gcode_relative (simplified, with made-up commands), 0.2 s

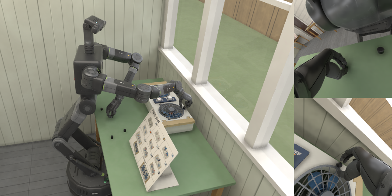R 675 -77 932, 0 0 -100, 98 19 0, 30, tips 15 24 124, 23 69 125, 6 69 126, -10 41 64, -22 40 57. L 137 -45 826, 0 -1 -100, 75 66 0, 9, tips 15 -36 124, 24 -60 125, 6 -60 125, -10 -42 56, -22 -42 51. Base. Camera 168 -1621 2006, 12 83 -54, 99 -10 6

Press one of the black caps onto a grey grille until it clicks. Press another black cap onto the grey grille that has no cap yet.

T1 G91 G1 X-9.6 Y-6.5 Z23.5 A0.0 B0.0 C2.0 S28.7
T1 M100 (thumb) 0.1 1.2 0.1
T1 M100 (little) -0.3 -0.3 1.2
T2 G91 G1 X16.9 Y8.7 Z20.0 A0.1 B0.2 C4.2 S0.0
